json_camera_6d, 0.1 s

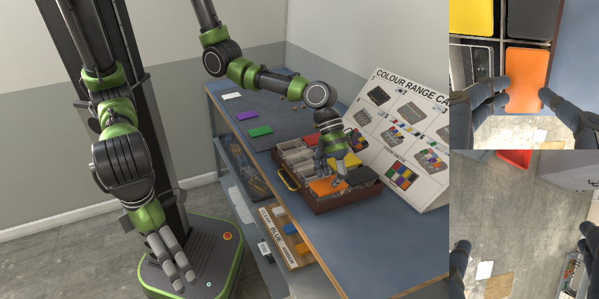R -100 222 499, 40 91 13, 45 -7 -89, 126, tips 0 -75 146, 12 74 147, -12 74 147. L 301 79 756, 11 84 53, 30 48 -82, 33, tips 0 26 146, 12 -25 147, -12 -25 147. Base. Camera 643, -9 -79 -60
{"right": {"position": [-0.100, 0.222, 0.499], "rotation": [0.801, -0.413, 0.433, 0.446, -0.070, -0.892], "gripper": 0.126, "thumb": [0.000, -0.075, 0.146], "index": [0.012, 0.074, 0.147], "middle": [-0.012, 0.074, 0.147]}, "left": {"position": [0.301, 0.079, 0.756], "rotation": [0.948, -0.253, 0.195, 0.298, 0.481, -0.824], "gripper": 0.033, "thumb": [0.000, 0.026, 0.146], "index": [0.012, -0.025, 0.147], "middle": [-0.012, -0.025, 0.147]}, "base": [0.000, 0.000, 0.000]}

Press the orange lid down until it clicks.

{"right": {"position": [-0.100, 0.222, 0.499], "rotation": [0.801, -0.413, 0.433, 0.447, -0.070, -0.892], "gripper": 0.126, "thumb": [0.000, -0.075, 0.146], "index": [0.012, 0.074, 0.147], "middle": [-0.012, 0.074, 0.147]}, "left": {"position": [0.303, 0.083, 0.755], "rotation": [0.945, -0.259, 0.200, 0.313, 0.533, -0.786], "gripper": 0.030, "thumb": [0.000, 0.024, 0.145], "index": [0.012, -0.023, 0.146], "middle": [-0.012, -0.024, 0.146]}, "base": [0.000, 0.000, 0.000]}
